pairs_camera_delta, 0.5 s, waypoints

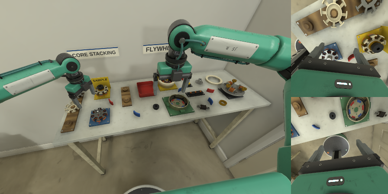R 100 -27 467, 0 72 69, 99 -9 10, 110. L -322 11 611, 0 72 69, 32 -65 69, 100. Base. Camera 1318, 0 -72 -69

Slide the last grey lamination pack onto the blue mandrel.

R: position x=+0 y=+0 z=+0 | L: position x=-117 y=-53 z=+86 rotation rx=+0.4 ry=+11.3 rz=+11.1 | base forward=+0 left=+0 turn_left=+0.0
